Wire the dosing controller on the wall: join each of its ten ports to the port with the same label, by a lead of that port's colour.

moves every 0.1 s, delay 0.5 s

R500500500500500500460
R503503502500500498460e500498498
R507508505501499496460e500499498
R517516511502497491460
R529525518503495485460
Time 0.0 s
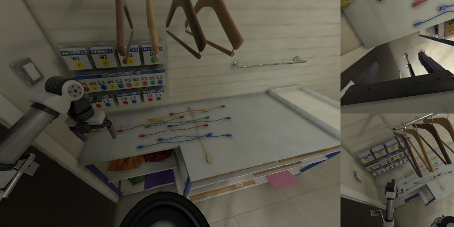C542 R431605321500600500599500511110e413577238

R542530524503493479460
R552531527503491474473
R559528528501489471500
R561522528498488471500
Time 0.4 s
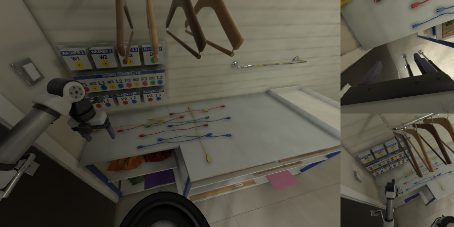C542 R432607323504600501599496512080e413576238

R562515527495487471500
R561509526492486470500
R558503525488486471500e511533523
R554498525484485472500
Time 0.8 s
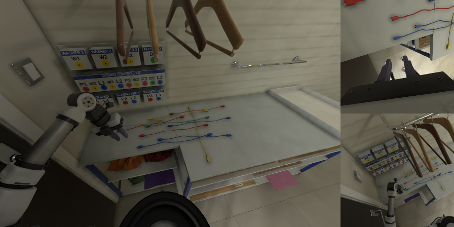C542 R451619333535593507591464522032e412590243

R549494525481485474500
R543493524478485475500
R537492524476485477500
R532492523474485479500
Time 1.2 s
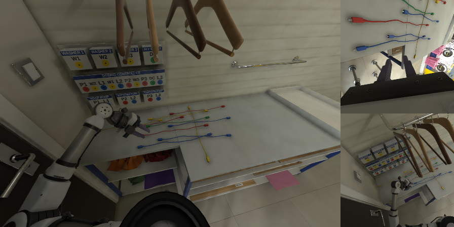C542 R477625344569572509563434542032e416608253

R527493524472486481500
R523494524471487482500
R519495524470487483500e506504513
R517495523470487483500e504501511
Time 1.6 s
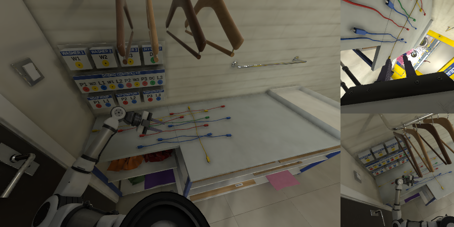C542 R497623354589545509526435571032e420619263

R515495523470488484500e504502509
R513496523470489484500e505503509
R511496522469489483500e504503507
R511496521469489482500
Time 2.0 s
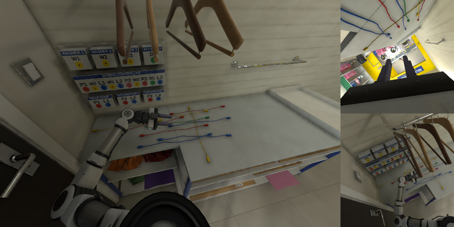C542 R508620364596524513496467594032e425623270

R509495520470489482500
R508494520471490482500
R507493519471490481500
R505492518471490479500
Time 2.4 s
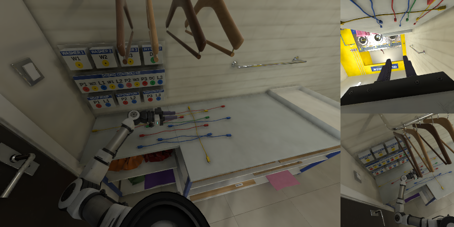C542 R514618374597509522477514596032e427624275

R504491517472491478500
R503490516473491477500
R501488515474491477500
R498488514474491476500
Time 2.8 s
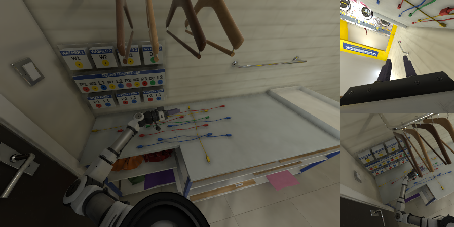C542 R518616382594497535474560576032e428625278

R496488514474490476500
R495489513475490476500
R493490511475490475500
R490492510475490475500
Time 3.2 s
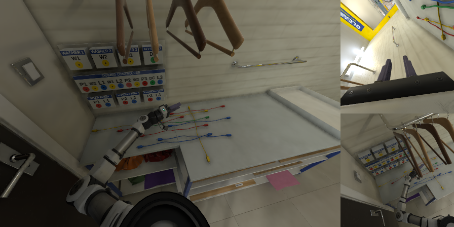C542 R520612389585485551491590542032e429626278

R488494510475489476500
R486497509475489476500
R484500506475488476500
R481504504475487478500
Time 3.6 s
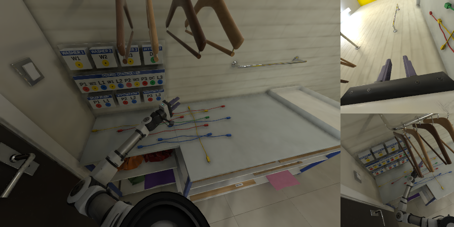C542 R518607395570480568521598507032e430628278

R477507502474486479500e503505498
R474511500474485480500e502504498
R469514497474483481500e501502498
R464516494474481483500e499499498
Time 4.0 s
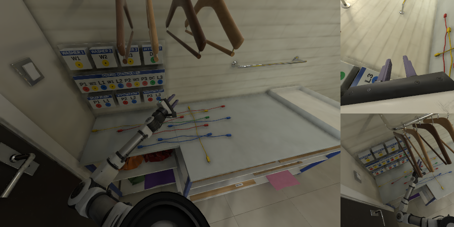C542 R513605399552487584555581479032e430629277

R457518490474480484500e498498497
R451519485475478485500e496497495
R445518481477476487500e494496492
R441516477480475488500e493495490
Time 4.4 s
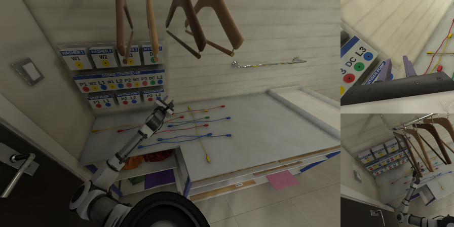C542 R503609399532508595581549469032e431631275

R437514473482474490500e492495487
R436513469485474491500e493495485
R436510466487474493500e492496481
R437509462489474494500e494498480
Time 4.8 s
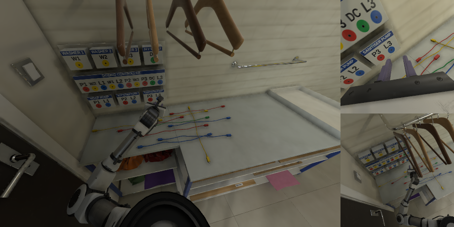C542 R484616394508538592597518484032e430631273

R442507462491476495500e495499479
R450505464494478496500e496500479
R462503471496483497500
R475502480497489499500
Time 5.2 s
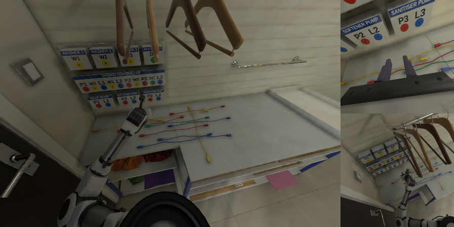C542 R458622382484559579598503518032e427630268

R487501490498495500500
R495500496499498500500
hold
hold
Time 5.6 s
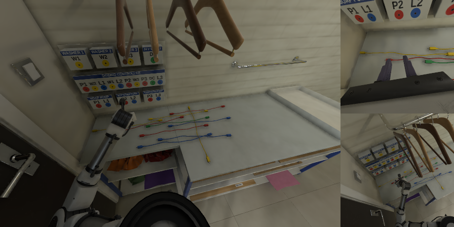C542 R436625367465569563587500548032e425630258

hold
B500498501
B500493502
B500486505
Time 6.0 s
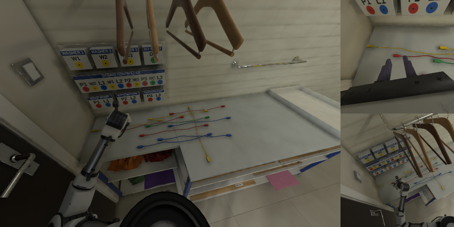C542 R431625362462571559584500555032e425630255

B500478507
B500471510
B501466511
B501463513
B501460513
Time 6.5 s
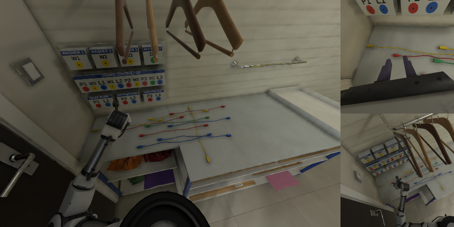C542 R431625363462571559584500555032e424630256

B500459514
B500459514
B501461513
B501464512
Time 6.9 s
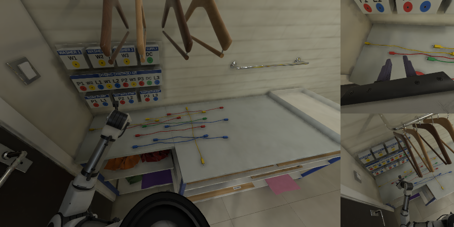C542 R431625363462571559584500555032e423630256

B501468511
B500474509
B500480507
B500487505
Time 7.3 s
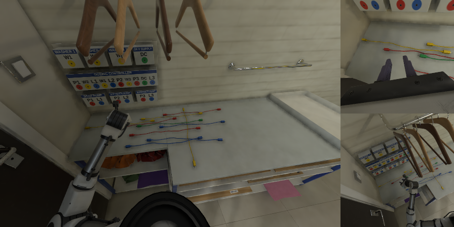C542 R431625363461571559584500555032e423630256

hold
hold
hold
R491501502 B500499500
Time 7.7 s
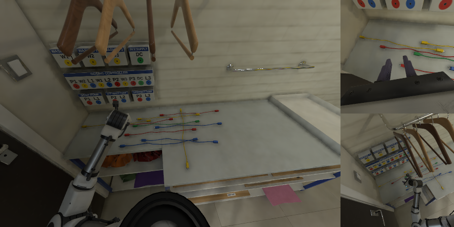C542 R431625363461571559584500555032e424630256

R481503504
R464506506500496500500
R449508509500491500500e497496498
R439510510500485500500e496492505
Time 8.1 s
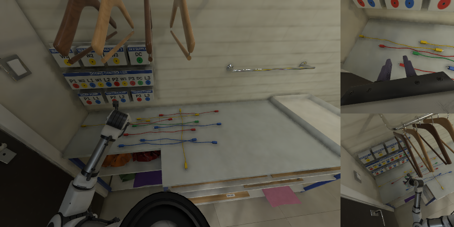C542 R431625363462571559584500555032e425630255

R436509510500479500500e496490513
R435509510500476500500e497489520
R434510509500475500500e498488524
R435510509501475501500e499486527
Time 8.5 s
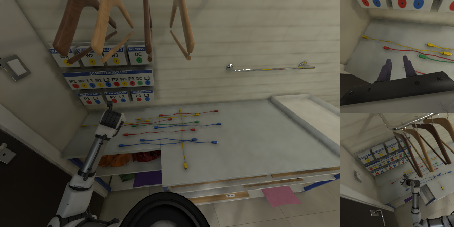C542 R420627365459571558582500558032e425630254

R436510509501476501500e500483531
R437511512500480501500e501480534
R440512515500484500500e503478536
R449514519501491501500e505481535
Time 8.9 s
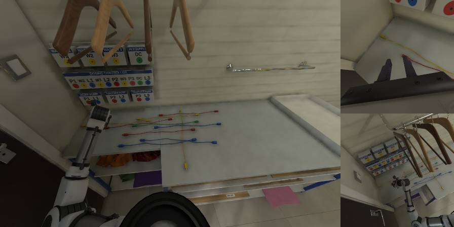C542 R393631369445571543561500579032e423626259

R460514521501497501500e507483532
R476513519
R490510515
R498505509
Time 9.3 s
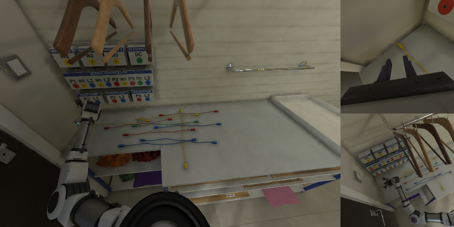C542 R367636373434571524534500594032e423619272

hold
hold
hold
R500505502500499500500
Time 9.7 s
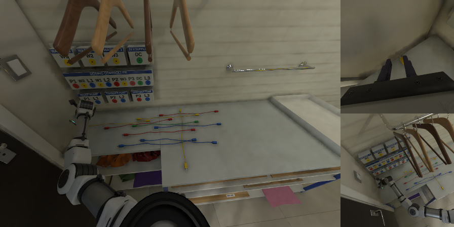C542 R352642381433571520529500596032e426612285

R500511503500498500500
R499518504500498500500
R499521504500497500500
R499521503
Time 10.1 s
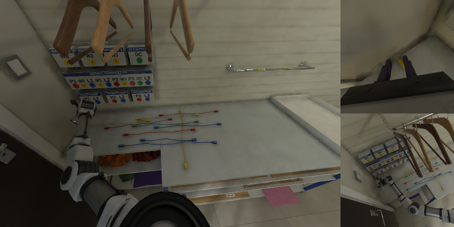C542 R352643382432571521529500596032e427611287

R500518503
R499514501
R500509500
hold
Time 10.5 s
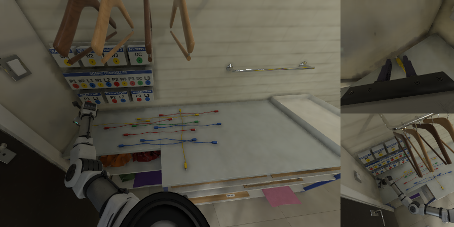C542 R352648384432571519527500596032e428612289

hold
hold
hold
R500500500500500500468
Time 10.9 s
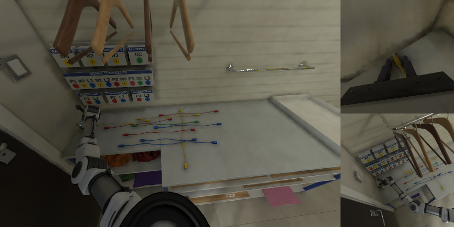C542 R352655384432571518525500597032e431614292

hold
hold
hold
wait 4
R500499500
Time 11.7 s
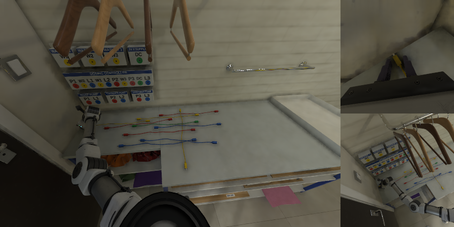C542 R352656384432571518525500597032e431615292

R501494499
R501486497
R501473493498504501500e489494485
R503463489496509501500e484493477
R507458489493517502500e482492471
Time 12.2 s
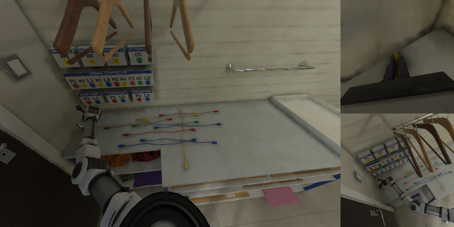C542 R352656384432571518525500597012e431615292

R511458493491524504500
R513459496490527506500
R514461497490527507500
R514460498490527508500
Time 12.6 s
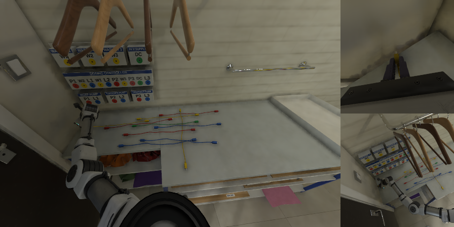C542 R352648382432570519529502596012e429613289

R514460498491528508500e488483477
R514460498493528509500e489483477
R514461499494527510500e491484478
R515460501495527510500e492482483
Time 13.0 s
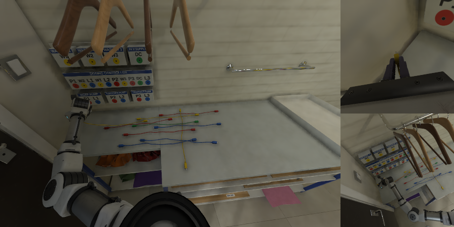C542 R357630380436569533558516580012e422610277

R515460504495527510500e494482486
R513458512497524510500e496478498
R510460523498520509500
R504473535499512505500
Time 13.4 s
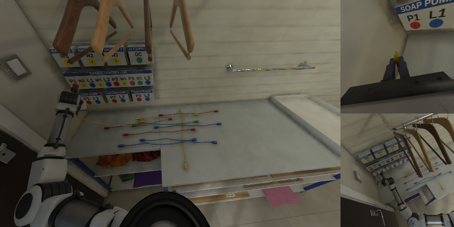C542 R363614379443566549581533549012e417604268

R498488541500505502500
R496497535
R497500522
R498500509
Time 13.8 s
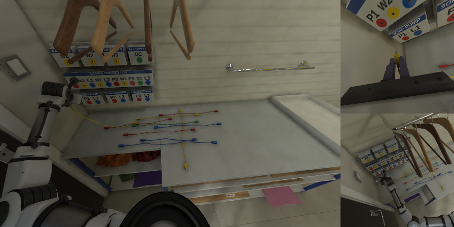C542 R368597382454562563587547516012e414596263

hold
R500501500
hold
hold
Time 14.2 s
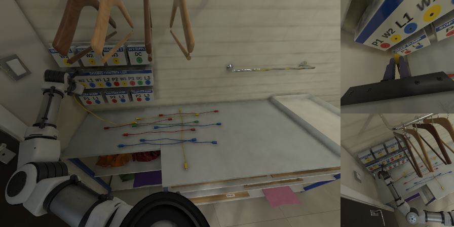C542 R368592397458562566586550509012e417589276

hold
hold
R499500500
hold
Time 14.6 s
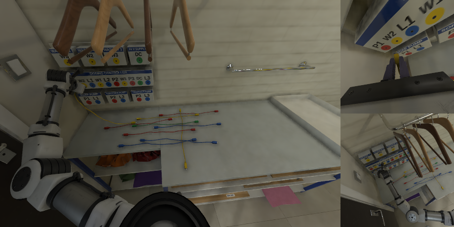C542 R368592398457561566586550509012e418589278

R500500500
hold
hold
R502500504
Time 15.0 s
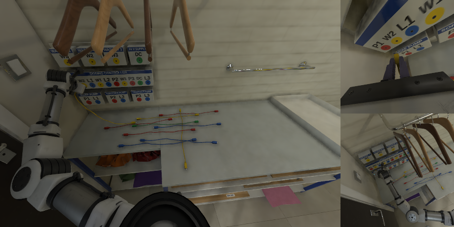C542 R368592398457561566586550509012e418589278

R504500508
R505499511
R503499511
R501499512
R500500512
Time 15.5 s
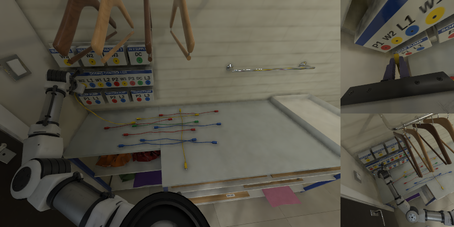C542 R368592398457561566586550509012e418589278

R499501511e504493510
R499502510
R498501508
R499500508
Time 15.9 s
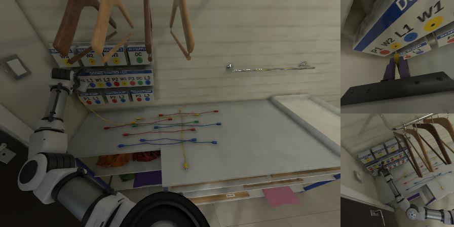C542 R369592403457562566586550509012e420588282

R499500506
hold
hold
R498500507
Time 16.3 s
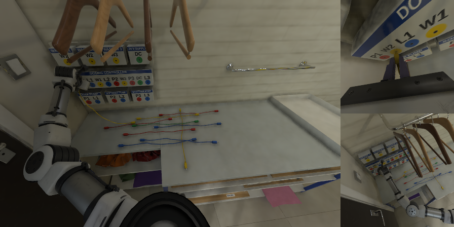C542 R369592407457562566586550509012e422585287

R498501509
R498501511
R499501509
hold
hold
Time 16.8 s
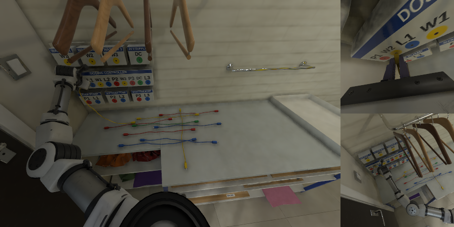C542 R369592408458562566586550509012e422584288

R499501504
R499501500
R500500499
R500500499
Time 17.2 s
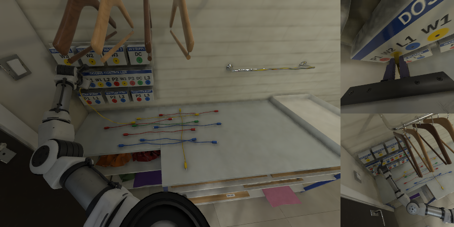C542 R369592409458563565586549509012e423584291

hold
hold
hold
R500500499500500500520
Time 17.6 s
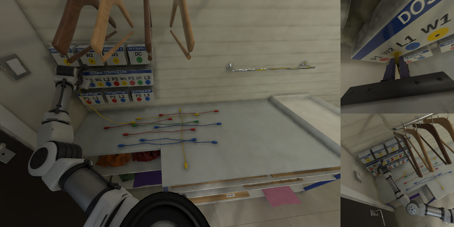C542 R369592408457562566586550509012e423584289

hold
hold
R500500499
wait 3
R502497497
R504493491
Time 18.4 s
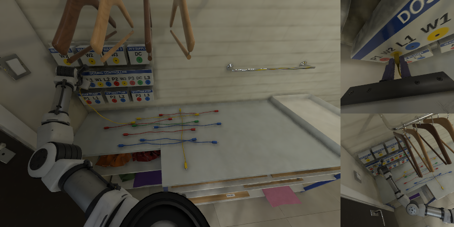C542 R369592408457561567586550509016e423585288

R507491480
R509492469
R511496456500503499500e483513454
R515504449500507497500e484519446
R526517455500514494500e489527450
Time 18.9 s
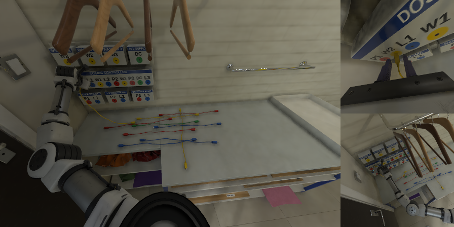C542 R369591408457561566586550509032e422585288

R538530469499522491500e496534462
R544537482498527489500e501534476
R546538490498528489500e504531488
R547539495497529489500e506527499
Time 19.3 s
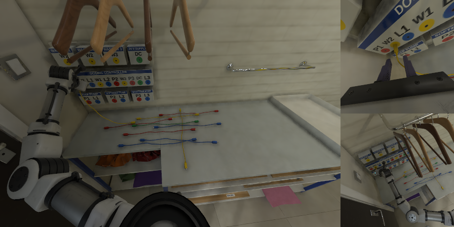C542 R372588398457561567586550509032e417588275

R547540497495529489500e507523507
R547540498494529490500e508520513
R547540498494529490500e508516518
R546539499493529491500e508510523
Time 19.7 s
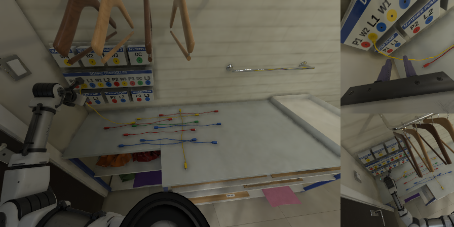C542 R384597382479564574590542489032e415601258

R544539500492528492500e509507528
R543540503491528493500e511503536
R540539509491527495500e513497543
R530533520493521497500
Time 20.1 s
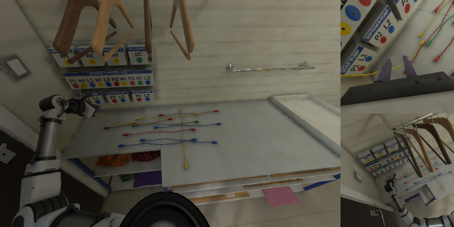C542 R406615379524569569581525447032e417611260

R520526527495514498500
R509515526497507499500
R502506519
R499501510
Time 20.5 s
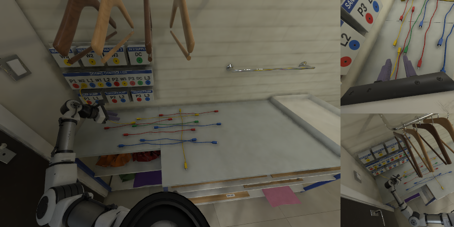C542 R422629379553570548558511420032e421615271

R500500503500500500500
hold
hold
R502505501500501501491
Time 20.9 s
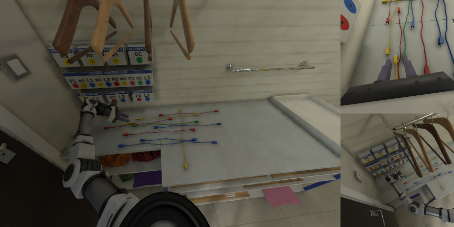C542 R434642389567570524533500406032e428610291

R505510502500502501500
R508517503500504500500
R509520503500505500500
R508521502
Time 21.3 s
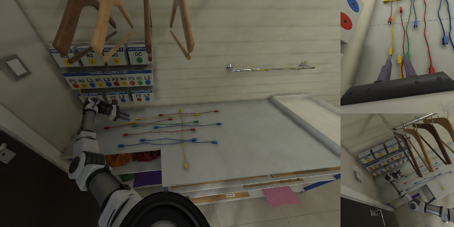C542 R434643391567570523533500406032e430609294

R505519501
R501514501
R500509501
hold
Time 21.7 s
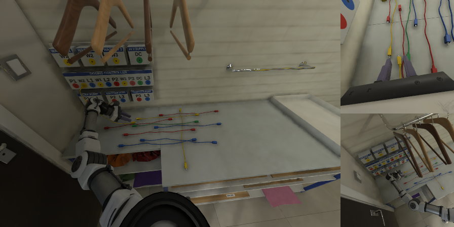C542 R436647392567571521530500405027e431610296

hold
hold
hold
R500501500
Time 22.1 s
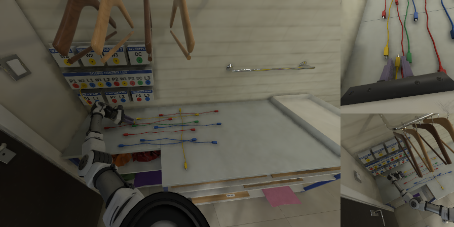C542 R438654392568571519527500404023e434613298

hold
R499501500
R497501500
hold
